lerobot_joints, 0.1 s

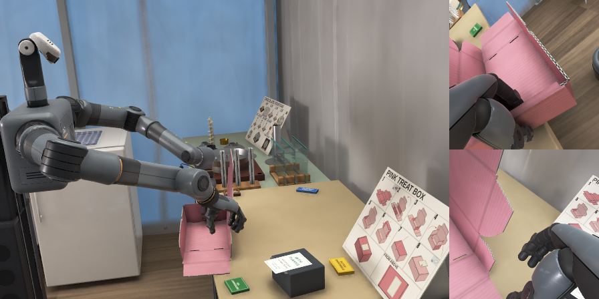R joints 60 86 -80 113 82 -26 28, 579 -258 935, -7 22 -97, 94 34 1, 48, tips 17 14 124, 26 79 125, 6 79 125, -15 79 121. L joints 59 50 -76 91 91 -52 -46, 563 124 813, 4 22 -98, 1 98 22, 5, tips 16 -39 122, 25 -59 124, 6 -62 123, -14 -64 120. Torso joints 682. Base. Camera 432 -1597 1562, 12 95 -28, 99 -14 -6
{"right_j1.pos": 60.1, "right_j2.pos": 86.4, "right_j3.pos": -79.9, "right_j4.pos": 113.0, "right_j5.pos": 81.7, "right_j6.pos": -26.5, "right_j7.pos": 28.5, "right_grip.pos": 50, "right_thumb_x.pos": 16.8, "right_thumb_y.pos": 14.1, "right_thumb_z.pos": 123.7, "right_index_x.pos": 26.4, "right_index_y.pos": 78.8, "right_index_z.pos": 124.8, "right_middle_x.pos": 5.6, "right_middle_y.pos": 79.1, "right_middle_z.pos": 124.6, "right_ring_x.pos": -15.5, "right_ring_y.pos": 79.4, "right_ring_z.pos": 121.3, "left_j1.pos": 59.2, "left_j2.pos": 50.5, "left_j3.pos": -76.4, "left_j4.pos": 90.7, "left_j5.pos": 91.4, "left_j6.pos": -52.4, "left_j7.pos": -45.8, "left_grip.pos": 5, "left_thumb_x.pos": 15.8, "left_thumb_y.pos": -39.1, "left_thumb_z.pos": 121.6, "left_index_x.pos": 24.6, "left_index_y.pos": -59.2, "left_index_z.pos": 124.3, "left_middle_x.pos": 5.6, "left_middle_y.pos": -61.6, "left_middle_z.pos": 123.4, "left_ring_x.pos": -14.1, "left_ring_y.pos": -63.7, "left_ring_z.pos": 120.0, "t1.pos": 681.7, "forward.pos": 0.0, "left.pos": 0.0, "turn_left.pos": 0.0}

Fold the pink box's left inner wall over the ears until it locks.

{"right_j1.pos": 60.2, "right_j2.pos": 86.3, "right_j3.pos": -79.9, "right_j4.pos": 112.9, "right_j5.pos": 81.8, "right_j6.pos": -26.5, "right_j7.pos": 28.4, "right_grip.pos": 51, "right_thumb_x.pos": 17.0, "right_thumb_y.pos": 13.9, "right_thumb_z.pos": 122.9, "right_index_x.pos": 26.7, "right_index_y.pos": 78.6, "right_index_z.pos": 124.9, "right_middle_x.pos": 5.6, "right_middle_y.pos": 78.6, "right_middle_z.pos": 124.8, "right_ring_x.pos": -15.7, "right_ring_y.pos": 79.1, "right_ring_z.pos": 121.2, "left_j1.pos": 59.8, "left_j2.pos": 50.0, "left_j3.pos": -77.7, "left_j4.pos": 89.9, "left_j5.pos": 91.9, "left_j6.pos": -51.5, "left_j7.pos": -46.2, "left_grip.pos": 0, "left_thumb_x.pos": 19.0, "left_thumb_y.pos": -61.2, "left_thumb_z.pos": 112.0, "left_index_x.pos": 23.6, "left_index_y.pos": -41.6, "left_index_z.pos": 117.0, "left_middle_x.pos": 5.6, "left_middle_y.pos": -52.9, "left_middle_z.pos": 119.5, "left_ring_x.pos": -14.3, "left_ring_y.pos": -62.6, "left_ring_z.pos": 119.8, "t1.pos": 681.6, "forward.pos": 0.0, "left.pos": 0.0, "turn_left.pos": 0.0}
